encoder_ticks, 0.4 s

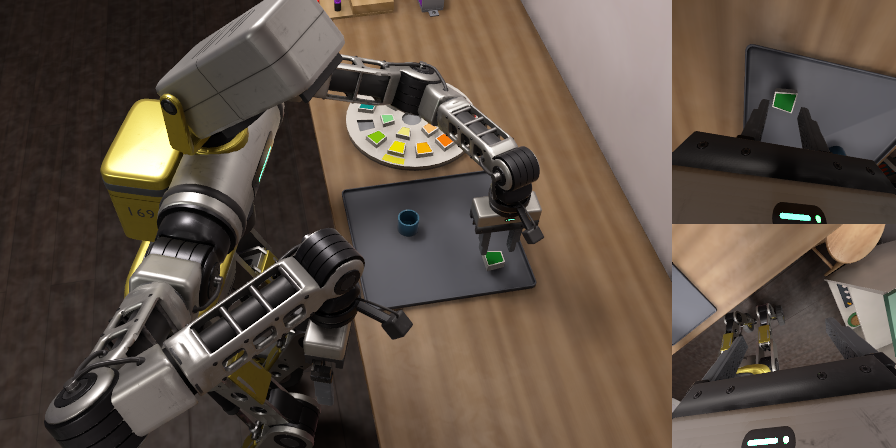R joints -5 113 35 127 -54 97 -132, 279 -291 293, 0 0 -100, 0 -100 0, 110. L joints 68 23 -67 82 -113 100 -19, 501 110 60, 0 0 -100, -95 -32 0, 41. Torso joints 373. Base. Camera 394 -761 1172, -14 61 -78, 98 19 -3
1995,3337,2445,3496,1439,3154,547,110,2818,2314,1284,2978,768,3185,1830,41,373,0,0,2048

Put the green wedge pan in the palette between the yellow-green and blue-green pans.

1995,3336,2445,3497,1439,3154,547,110,2796,2316,1272,2970,752,3154,1823,41,373,0,0,2048
